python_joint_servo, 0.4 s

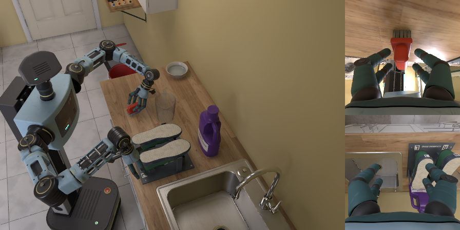R joints 104 53 -82 101 98 -92 -70, 506 -197 1157, 22 15 -97, -51 86 2, 93, tips 19 -55 131, 19 54 131, -19 54 131, -19 -55 131. L joints 70 77 -81 102 -65 95 -23, 348 309 966, -43 -38 -82, 68 -74 -1, 47, tips 19 32 131, 19 -31 131, -19 -31 131, -19 31 131. Torso joints 738. Base. Camera 773 -930 2325, -11 66 -74, 99 17 1
right.servo_j([1.816, 0.919, -1.429, 1.767, 1.713, -1.613, -1.225])
right.gripper.move(0.093)
right.move_thumb(0.019, -0.055, 0.131)
right.move_index(0.019, 0.054, 0.131)
right.move_middle(-0.019, 0.054, 0.131)
right.move_ring(-0.019, -0.055, 0.131)
left.servo_j([1.228, 1.336, -1.417, 1.778, -1.130, 1.660, -0.400])
left.gripper.move(0.047)
left.move_thumb(0.019, 0.032, 0.131)
left.move_index(0.019, -0.031, 0.131)
left.move_middle(-0.019, -0.031, 0.131)
left.move_ring(-0.019, 0.031, 0.131)
torso.move(0.738)
base.move(0.000, 0.000, 0.000)

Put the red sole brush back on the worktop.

right.gripper.move(0.092)
right.move_middle(-0.019, 0.055, 0.131)
left.servo_j([1.252, 1.340, -1.398, 1.782, -1.113, 1.696, -0.381])
left.gripper.move(0.049)
left.move_thumb(0.019, 0.034, 0.131)
left.move_index(0.019, -0.034, 0.131)
left.move_middle(-0.019, -0.034, 0.131)
left.move_ring(-0.019, 0.034, 0.131)
